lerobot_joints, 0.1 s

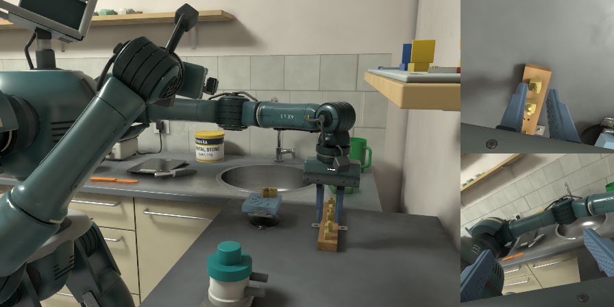R joints 60 31 -24 102 -47 77 -25, 387 -61 365, -32 95 -7, 93 29 -23, 110. L joints 87 12 -81 43 -98 94 -55, 623 141 75, -2 -1 -100, -100 -9 2, 25. Torso joints 406. Base. Camera 722 -662 384, -36 91 -22, 93 37 -1
{"right_j1.pos": 59.6, "right_j2.pos": 31.3, "right_j3.pos": -24.3, "right_j4.pos": 101.8, "right_j5.pos": -47.1, "right_j6.pos": 77.3, "right_j7.pos": -24.7, "right_grip.pos": 100, "left_j1.pos": 86.9, "left_j2.pos": 12.3, "left_j3.pos": -80.7, "left_j4.pos": 42.7, "left_j5.pos": -97.5, "left_j6.pos": 94.2, "left_j7.pos": -54.6, "left_grip.pos": 23, "t1.pos": 405.5, "forward.pos": 0.0, "left.pos": 0.0, "turn_left.pos": 0.0}

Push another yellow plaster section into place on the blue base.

{"right_j1.pos": 59.5, "right_j2.pos": 31.3, "right_j3.pos": -24.2, "right_j4.pos": 101.8, "right_j5.pos": -47.1, "right_j6.pos": 77.3, "right_j7.pos": -24.8, "right_grip.pos": 100, "left_j1.pos": 84.6, "left_j2.pos": 12.1, "left_j3.pos": -81.5, "left_j4.pos": 42.3, "left_j5.pos": -98.5, "left_j6.pos": 91.3, "left_j7.pos": -54.6, "left_grip.pos": 23, "t1.pos": 405.6, "forward.pos": 0.0, "left.pos": -0.2, "turn_left.pos": 0.0}
